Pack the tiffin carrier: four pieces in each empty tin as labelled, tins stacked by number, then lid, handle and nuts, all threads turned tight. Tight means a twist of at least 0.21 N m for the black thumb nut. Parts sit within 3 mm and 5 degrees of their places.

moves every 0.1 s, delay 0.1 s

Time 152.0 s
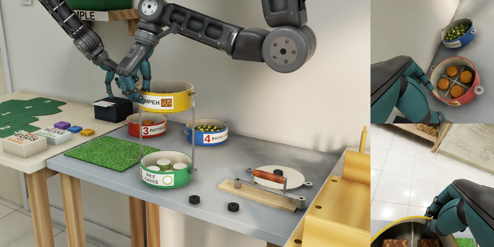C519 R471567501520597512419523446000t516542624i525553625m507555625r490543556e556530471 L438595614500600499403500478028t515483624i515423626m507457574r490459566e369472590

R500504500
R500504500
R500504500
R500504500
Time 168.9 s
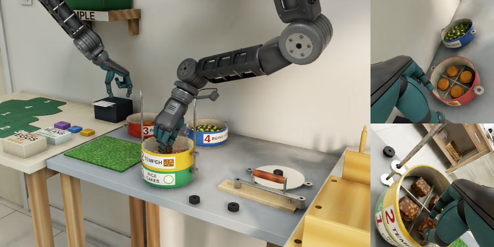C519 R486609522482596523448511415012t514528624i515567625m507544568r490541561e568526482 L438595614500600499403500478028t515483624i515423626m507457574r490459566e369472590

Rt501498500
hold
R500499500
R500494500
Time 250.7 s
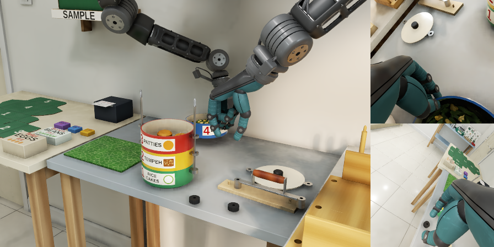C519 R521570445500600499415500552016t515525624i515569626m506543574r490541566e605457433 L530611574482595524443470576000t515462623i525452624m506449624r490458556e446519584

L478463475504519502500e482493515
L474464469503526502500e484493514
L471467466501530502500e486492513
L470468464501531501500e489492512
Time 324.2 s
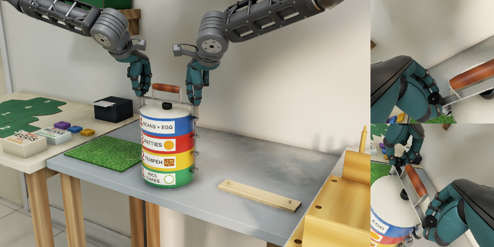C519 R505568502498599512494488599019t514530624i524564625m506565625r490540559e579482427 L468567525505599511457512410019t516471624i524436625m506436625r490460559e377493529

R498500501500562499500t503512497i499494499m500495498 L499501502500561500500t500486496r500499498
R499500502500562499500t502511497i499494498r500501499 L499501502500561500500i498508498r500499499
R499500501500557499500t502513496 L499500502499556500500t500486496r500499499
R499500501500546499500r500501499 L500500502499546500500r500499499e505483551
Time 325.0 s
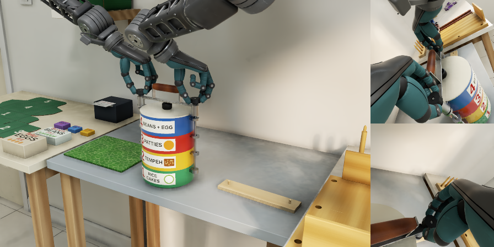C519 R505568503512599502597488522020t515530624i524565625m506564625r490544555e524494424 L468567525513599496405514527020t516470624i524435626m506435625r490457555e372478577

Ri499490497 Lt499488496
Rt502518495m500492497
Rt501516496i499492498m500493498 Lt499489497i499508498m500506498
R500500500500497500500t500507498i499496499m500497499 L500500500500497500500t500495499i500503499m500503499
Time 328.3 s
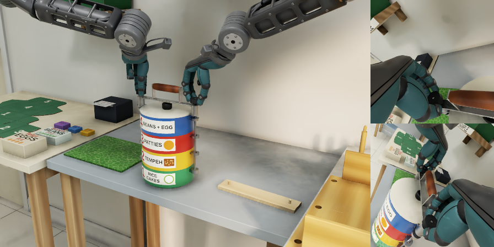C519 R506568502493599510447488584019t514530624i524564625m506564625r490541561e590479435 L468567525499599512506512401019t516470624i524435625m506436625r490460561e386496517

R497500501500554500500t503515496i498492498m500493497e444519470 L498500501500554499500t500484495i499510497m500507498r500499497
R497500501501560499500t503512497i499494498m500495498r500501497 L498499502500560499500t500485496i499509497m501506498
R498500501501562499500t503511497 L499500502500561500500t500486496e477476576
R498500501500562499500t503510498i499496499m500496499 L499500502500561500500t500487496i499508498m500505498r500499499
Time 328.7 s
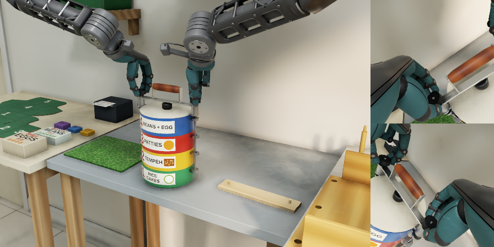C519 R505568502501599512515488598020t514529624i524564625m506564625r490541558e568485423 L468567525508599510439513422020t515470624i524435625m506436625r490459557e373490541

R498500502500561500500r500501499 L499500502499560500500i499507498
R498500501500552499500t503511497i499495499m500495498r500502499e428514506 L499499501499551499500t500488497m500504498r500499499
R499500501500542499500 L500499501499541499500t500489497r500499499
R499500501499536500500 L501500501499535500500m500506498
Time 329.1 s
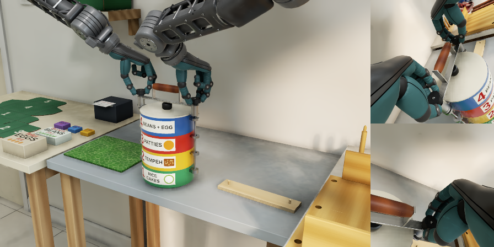C519 R505568502511599506586487549021t515529624i524565625m506564625r490543556e531493422 L467567525513599500401513499020t515470624i524434626m506435625r490458556e370479571

R499500501499529500500 L501500501499529500500t501488497i498509498
R499500501500516500500 L500499500499516500500
R499500500500505500500t502511497
Rt503512497i499494498 L500500499t500488497m500505498
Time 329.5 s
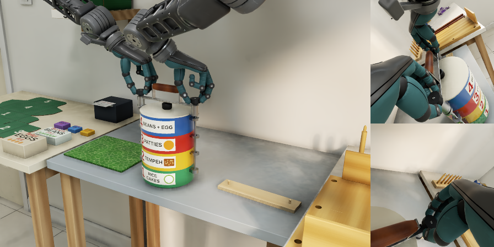C519 R505568503512599502598487518021t515529624i524565625m506565625r490543555e520493424 L467567525513599495406514531020t515470624i524434626m506435625r490457556e374477581

L500500500500500500500t500489497i499507498
R500500500 Lt500490498m500504499
R500500500500498500500t501507498i499496499m500497499 L500500500500499500500t500494499i500504499m500502499
R500500500500496500500t500501500i500499500m500499500 L500500500500496500500t500499500i500501500m500501500
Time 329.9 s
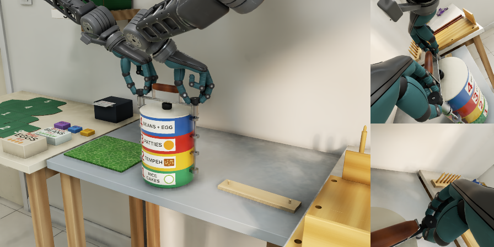C519 R505568503512599502598488518020t515529624i524565625m506565625r490543555e520494425 L467567525513599495406514531021t515471625i524435626m506435625r490457556e374477581

R500499500500488500500t500498500i500502500m500502500 L500498499500488501500t500501500i500498500m500498500
R500497500500473500500t500496500i500504500m500504500 L500494499500473502500t500503500i499496500m500496500e488504472
R501495499500461500500t500496500i500504500m500504500 L501490498500461504500t500504500i499496500m500495500e488508463
R502494499500453500500 L502488499500452504500i500497500e492514455
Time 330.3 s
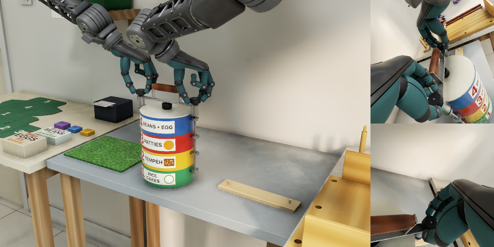C519 R505567503511599505589488543027t515526624i524568625m506568625r490543555e527493422 L467566525511599498401511505026t515473625i523432626m506432625r490457556e371478575

R502495499500446500500r500498503 L502490499500445504500m500499500r500501504e497521445
R502497499500442500500r500499505 L501493499500441503500r500502506e505525437
R503499499500440500500i499500500r500499505 L501497499500440501500r500502507
R503501500500440501500r500499506 L501501500501440500500r500501505
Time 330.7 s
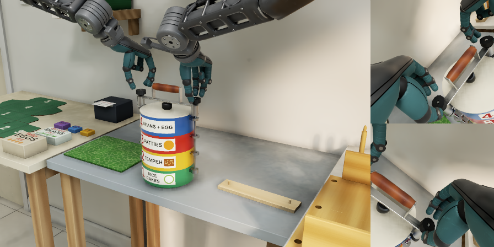C519 R505565502505599511534488593031t515524624i524570626m506570625r490542559e557488420 L468562525505600502425505434031t515476625i524429626m506430625r490459560e370486554

R502503500500440501500r500499505e569479528 L501505499503439500500r500500504
R502503500500447501500r500499504 L501507498504446500500
R503503501500457501500 L501508498504456501500
R501504502500464501500 L500509500504464501500r500500501e534511461
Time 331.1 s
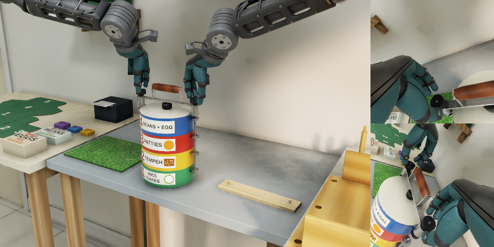C519 R506566502495599511457488589031t515524624i524570626m506570625r490541565e584480430 L468564525501600508495508400031t515476625i524429626m506430625r490459565e380494525

R501505502500469501500 L501509500504469501500e532509469
R501503502500480501500e517499524 L502505500503480501500i500501500e521505481
hold
R498501500499499501500
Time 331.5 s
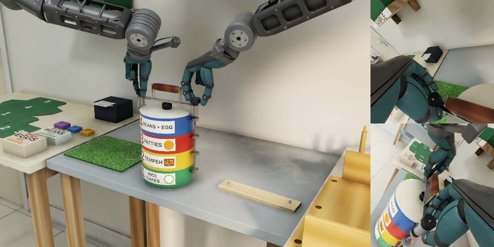C519 R506567502491599509428487568031t515524624i524570626m506570625r490541566e595478442 L468567525496599512531513406031t515476625i524430626m506430625r490460566e392497512

L499501500
R500500501
Rt500505500i500494500m500495500 Lt500494500i500506500m500505500
hold
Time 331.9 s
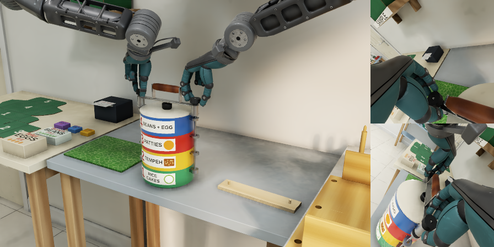C519 R506568502490599508428487568030t515524624i524570626m506569625r490541566e595478442 L468567525496599512531513406030t515476625i524430626m506430625r490460566e392497511

Rm500495500 Lm500505500
Rt500505499i500497499m500498499 Lt501494498i499504498m500501499r500500499
Rt501516495i499492497m500493496r500500498 Lt501488496i499507497m500503498r500500497
R501500500t503525491i498488496m499489495r500500497
R500500500500502500500t502522492r500500497 L500499500500502500500t501488496i499508498m500504498r500500497
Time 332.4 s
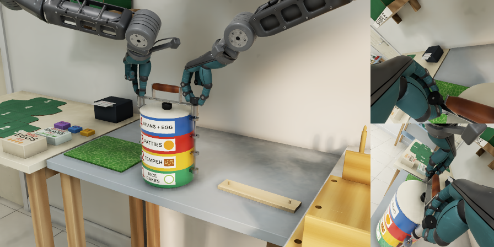C519 R506568502490599508428487568020t515530624i524565625m506565625r490541564e595478442 L468568525496599512531513406021t515471624i524434625m506435625r490459564e392497511

R500500500500513500500t502522492i498487496m500489496r500500497e489502486 L500499501500513500500t502481494i498512497m500507497r500500497
R499499500500526500500m500489496r500500497e479504474 L500499501500526499500t503478492i498513496m500509496
R499499500500533500500t502521493i498488496r500500497 L499499501500533499500i498513496r500500497
R499499500501539500500t502518494i498489497m500490496r500501497 L499499501500539500500i498513496
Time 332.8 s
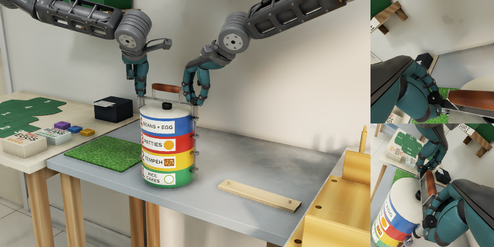C519 R506568502493599510447488584019t514530624i524564625m506565625r490541560e591479437 L468568525499599512507512401020t515470624i524435625m506435624r490459561e387497517

R499500501501549500500t502517495i499491497m500492497r500501497e450514468 L499499501500549500500t502479493m499508497r500499497
R497500501501558500500t502515496i499492498 L498500501500557500500
R498499502500561499500t502513496m499493498r500501498 L499500502500561499500t501480494r500499498
R498500501500562499500t503513496i499494498m500494498e420523486 L499499502500561499500t501481494i499512497m500507498r500499498e481474575
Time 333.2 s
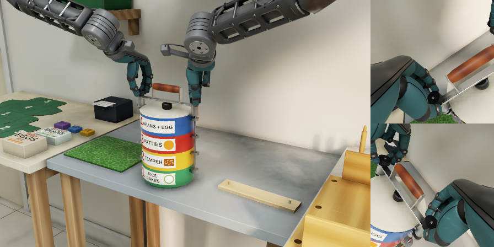C519 R505568502501599512515488598020t514529624i524564625m506564625r490542557e572484423 L468568525508599510440513421019t515470624i524435625m505436624r490458557e375492538

R499500502500562499500t503512497m500495498r500501499 L500499502499561500500t501482494m501506498
R499500502500557499500i499495499 L500500502499556500500t501483495i499511497r500499499
R499500501500547499500t503515496i498494498m499494497 L500499501499547499500t501485495i498510497m500506498
R499499501500538499500 L501500500499539499500t501487496m500505498
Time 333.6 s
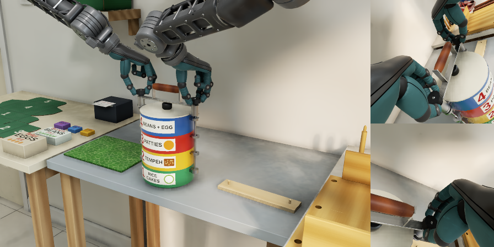C519 R505568503510599507583488555021t514528624i524564625m506564625r490543556e539491420 L467567525513599501401513492019t515470624i525435626m506435625r490457556e370481566

R499500501500533500500m500494498 L501500500499534500500t501488496i498509497
R500500501500522500500t503517495i499492498m500493498 L501499500499522500500t501488497
Rt503518495i499491498
R500500500500502500500m500492497 Lt500485496i498510497
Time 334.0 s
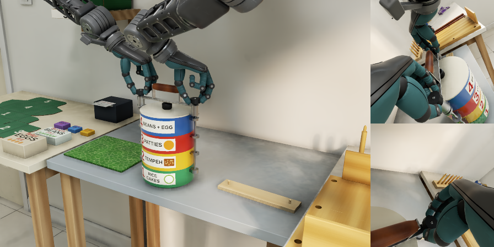C519 R505568503512599502597487519020t514529624i524564625m506564625r490543556e520493424 L468567525513599495406514530020t515470624i524435625m506435624r490457556e374478581

Rt503516495i498492497m500493497
Rt503512497i499494498m500495498 Lt501487497i499508498m500504499
R500500500500497500500t501505499i500498499m500498499 L500500500500498500500t501495499i500503499m500502499
R500499500500492500500t500499500i500501500m500501500 L500499500500493500500t500501500i500499500m500499500
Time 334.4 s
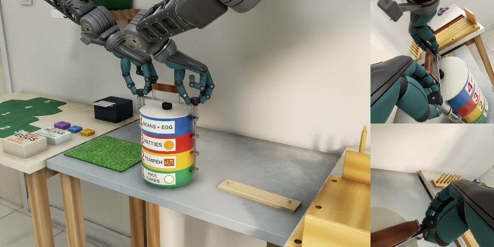C519 R505568503512599502598488518020t514529624i524564625m506564625r490543556e519493424 L468567525513599495406514530020t514471624i524435625m506435625r490457556e375477581

R500497500500480500500t500497500i500503500m500503500e528500493 L500498499500480501500t500503500i500497500m500497500e490504478
R500496499500467500500t500496500i500504500m500505500 L500496498500467503500t500504500i500496500m500496500
R501495498500457500500m500503500 L501494498500458503500t501503500
R502495498500450500500i500503500m500502500r500499502 L502494499500449503500t501503500e495518450
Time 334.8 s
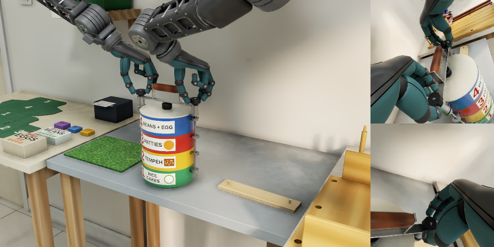C519 R505567503511599506586488550028t514525624i524568625m506569625r490543556e530493421 L467566525511599498401511498028t514474624i524431626m506431625r490457556e371479573

R502496499500444500500r500499505 L502496500500443502500r500502505e503524442
R503498499500441500500r500499505 L502498499500440501500t500501500r500503506e510527435
R502500499500440500500r500499506 L501500499501439501500r500502507
R502501500500440501500r500499505 L501501500502439501500r500500505
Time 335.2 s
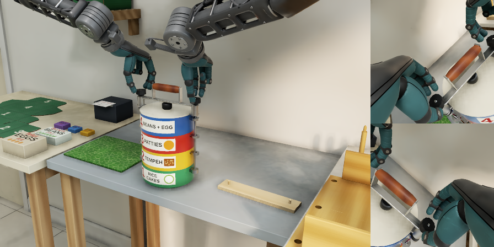C519 R505565502504599512524488596031t514524624i524570625m506570625r490541561e561487420 L468565525506600504432507427031t515476624i524430626m506430625r490460561e371488551

R503503500500443501500r500499504 L501503499503442501500r500500504e533520430
R503504501500452501500 L500504499503451501500
R501504502500461501500 L500505500503460501500
R500504502499466501500 L500505500503465501500
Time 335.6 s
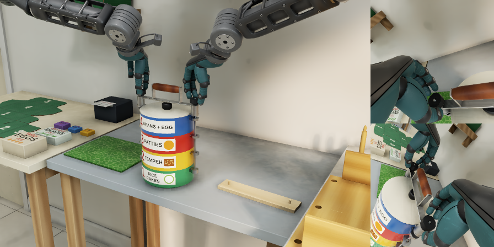C519 R506567502494599511451488587031t514524624i524570625m506570625r490540566e585479430 L468566525500600509501509400031t515476624i524430626m506430625r490460565e382495523

R501504502500474501500e523498529 L501504500503474501500
R502502502500487501500e510499514 L501502500502487501500
hold
L499500500500500500500
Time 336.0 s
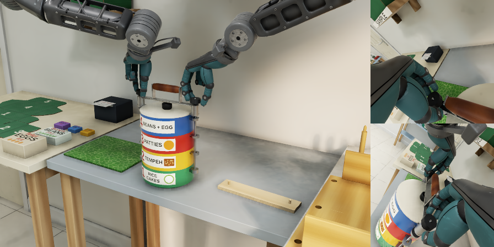C519 R506568502490599509428487569031t514524624i524570625m506570625r490540566e595478441 L468568525496599512531513406031t515476624i524430626m506430625r490460566e392497512

hold
hold
Rt501505500i500496500m500495500 Lt500495500i499506500m500504501
hold
Ri500496500m500495500 Lt500495500i500505500m500505500
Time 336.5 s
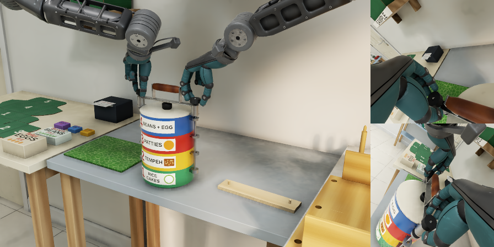C519 R506568503490599508429487569029t515525624i524569625m506569625r490540566e595478441 L468568525496599512531513406029t515475624i524431626m506431625r490460566e392497512

Rt501505499m500497499 Lt500494499i500503499m500502499
Rt502520494i498491497m500491496r500500498 Lt502482495i499509497m500507497r500500498
Rt503532487i497485495m499485493r500500497 Lt503473490i498514495m499511495r500500497
R499500500500502500500r500500497 L500500500500502500500t503477491i498512496r500500497
R499500500500513500500t503528489i498485495r500500497e489502486 L500499500500513500500t503478492i498513496r500500497
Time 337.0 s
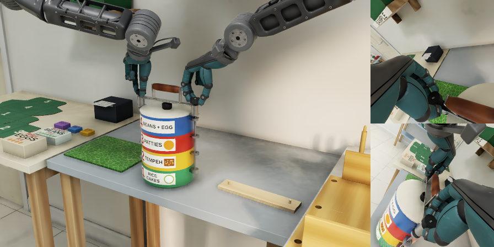C519 R506568502490599508429487569020t516530624i523566625m506564625r490540564e595478441 L468568525496599512531512406020t515470624i524435625m506435625r490460564e392497512

R499500500500525500500t502526490m500487495r500500497e481503477 L499499500500525500500t503480493m500510496r500500497
R498500500500531500500t502523491i499487496m500488495r500500497 L498499501500532500500t502481494r500500497
R498500500501537500500t502520493i499489497m501490496r500500497e465508470 L500499501500537500500t500482495i498512497m501508498r500499497e472494543
R498500501501548500500t503518495i499491498m501491497r500501497 L499500501500548499500t500483495i498511497m501507498r500499497
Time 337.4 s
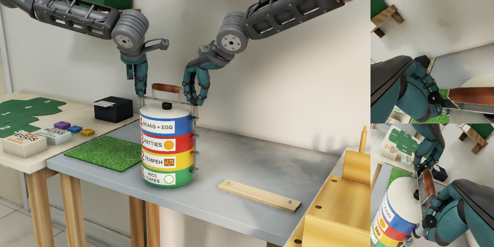C519 R506568502493599510451488586019t514530624i524565625m505564625r490540560e588479433 L468568525500599512502512401019t516470624i524435625m505436625r490460560e385496520

R498500501501557500500t503516495i498492498m500492497 L499500501500557499500t500485496i499510498m500506498
R497500501500561500500t504515495i498494498m499493497r500501498e427522476 L498500501500560500500t501486496i499507498m500505498r500499498
R498500501500562499500t504513497i499496499m499494498r500501499 L499500501500561500500t501488497i499507498m500504498
R498500502500562499500 L499500502499561500500t501490497i499506498r500499499
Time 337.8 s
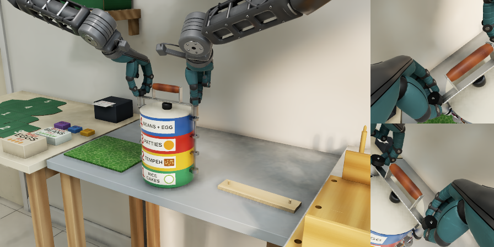C519 R505568502502599512523488597020t513529624i524564625m506564625r490541557e564485421 L468568525509599509433513427020t515471624i524435626m506436625r490459557e373490546

R498500502500558499500t504516496i499494499r499501499e419516503 L499500502499557500500t501491498m500503499r500499499e497474563
R499500502500548499500i499494498 L500500502499548499500m500504499
R499500502500540499500t503514496 L501500501499539499500t500489497i498508498m500505498
R499500501499535500500t503513497i499495499 L501500500499534500500i498509498
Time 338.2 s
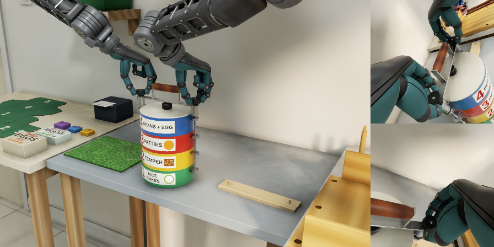C519 R505568503511599507585487550020t514529624i524565625m506564625r489543556e533492421 L467567525513599500401513498021t516471624i524434626m506435625r490457555e371480571

R500500501499524500500t503512497m500495498 L501500500499523500500
L501500500499511500500
R500500500500502500500i499495498
Rt502511497 L500500500500500500500
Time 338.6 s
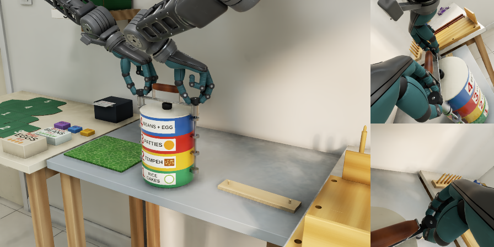C519 R505568503513599502597487518021t515529624i524565626m506564625r489543555e519493424 L468567525513599495406514531020t516471624i524435626m506435625r490457555e375477582

Rt502510497i499496498m500496498
Rt502511497i499495499m500495498
Lt500491498i499506498m500503499
R500500500500497500500t501505499i500498499m500498499 L500500500500497500500t500496499i500503499m500501499
R500500500500493500500t500499500i500501500m500501500 L500499500500493500500t500501500i500499500m500499500
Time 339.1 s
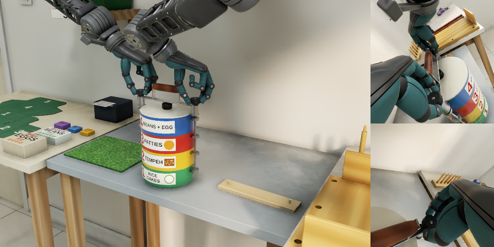C519 R505568503512599502597488518021t514529624i524565625m506564625r489543555e520493424 L468567525513599495406514530021t516471624i524435626m506435625r490457555e375477581

R500498500500483500500t500497500i500503500m500503500 L500498499500483500500t500503500i500497500m500497500
R500496500500471500500t500496500i500504500m500504500 L500496499500471500500t500504500i499496500m500496500e485505467
R501495498500463500500i500503500 L500495498500463500500e488509461
R502496498500455500500t500498500i500501500m500502500r500499502 L501495499501455500500i500498500m500498500e493515456
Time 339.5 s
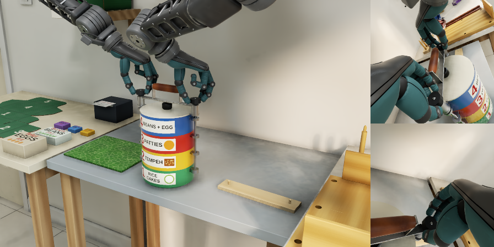C519 R505567503511599505591488541027t514526624i524568625m506567625r489543555e528492421 L467567525513599498401513508027t515474624i524432626m506432625r490457555e371478573

R502496499500447500500m500502500r500499505 L501496499501447500500t500501500i500498500r500501504e499521445
R502497499500442500500r501499505 L502497498501441499500i500499500r500501505e507526435
R502499499500440501500i500501500m501501500r501499506 L502498498501439500500r500501506
R502501500500440501500r500499505 L502500499500439500500r500501506
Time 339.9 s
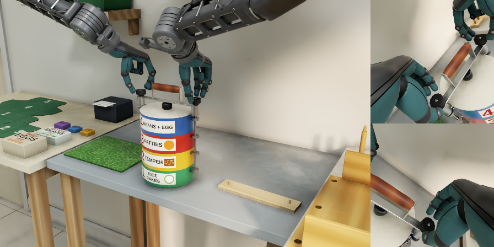C519 R505565503506599511541488590031t514524624i524569625m506570625r490542560e557487419 L468565525511599506420513441031t515476624i523429626m506430625r490458559e370486552

R503503500500441501500t501500500r500499504e569480530 L502503498500440501500i500501499r500501505
R502503501500448501500 L501504499501447501500
R503503502500458501500r500500501 L502504500501457501500
R500504502500465501500r500500501 L501504500500464501500r500500501e531509464
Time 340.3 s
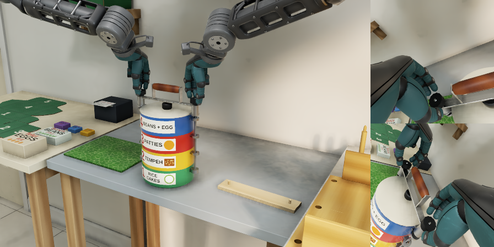C519 R506566502496599511462488592031t515524624i524570625m507570625r490540565e584479430 L468566525502599512490512401031t515476624i523430625m506430625r490459565e381495523

R501505502500470501500e525498531 L501504500500470501500
R502503502500481501500e514499520 L501503500500482501500
hold
hold
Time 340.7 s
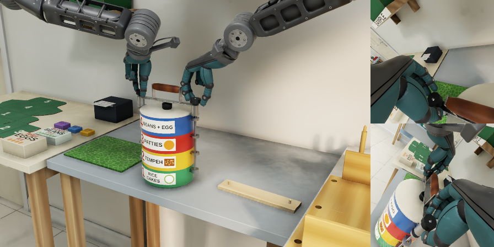C519 R506568503491599509428487569031t515524624i524570625m507570625r490540566e595478441 L468567525496599512531512406031t515476624i523430625m506430625r490459566e392497511

hold
hold
Rm500499500 Lt500499500m500501500
Rt500504500i500496500m500495500 Lt500495500i501503500m500504500
Lm500504500
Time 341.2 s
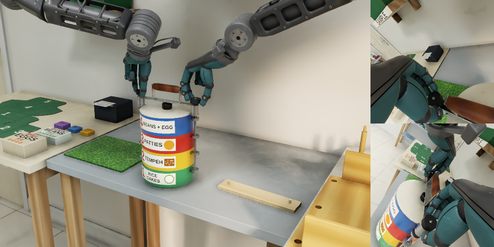C519 R506568503490599508428487568031t515524624i524570625m507570625r490540566e595478441 L468568525496599512531512406030t515476624i523430625m506430625r490459566e392497511

Rt500504500i500496500m500495500 Lt500496500i500503500m500504500
Rt500499500i500501500m499500500 Lt500501500i500503500m500503500
Rt501514496i499494498m499494497r500500498 Li500504500m501500500
Rt502524492i498489497m499489495r500500497 Lt501491498i499502500m500503499
Rt501516495i499493498m500493497r500500497 Lt502476493i498509498m500510496r500500497
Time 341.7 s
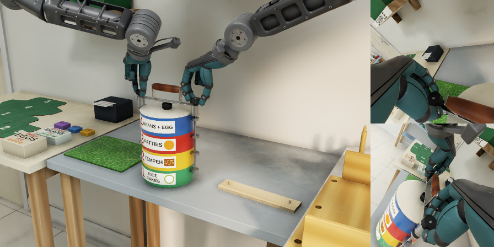C519 R506568503490599508428487568023t515528624i524566625m506565625r490540566e595478441 L468568525496599512531512406024t515474624i524434625m506434625r490459566e392497511

Rt502518494i499491497m500492497r500500497 Lt502475491i498510496m499512495
R499500500500508500500t502521493i499489497m500491497r500500497e493501491 L500500500500508500500t502479493m499510496r500500497
R498500499500521500500t502522492m500490496r500500497e483503479 L500500501500521500500i499511497m500511496r500500497
R498500499500530500500t503523492i498488497r500501497e475504471 L499499501500530499500t502482494m500510496
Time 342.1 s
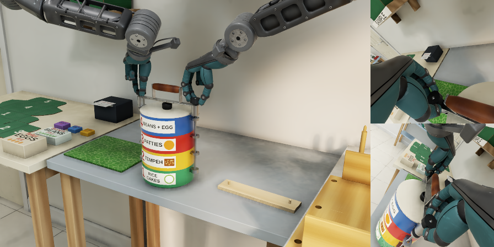C519 R506568503491599509430487571020t515530623i524566625m506564624r490540561e594478440 L468568525496599512528512405020t515469624i523434625m506435625r490459563e391497512

R499500500500534500500t504526490i498488496m500488495r500501497 L499499501500534499500i499510497r500500497
R498500500500544500500t505529489i498485495m500485494r500501497e456511467 L500500501500543499500t501483495m500509497r500500497
R497500501501554500500t505526490i498487496m500487495r500501498 L499500502500554500500t501484495i499508498m500508497
R497500501501560499500t505524492i498488497m500488496 L498500502500560500500r500499497
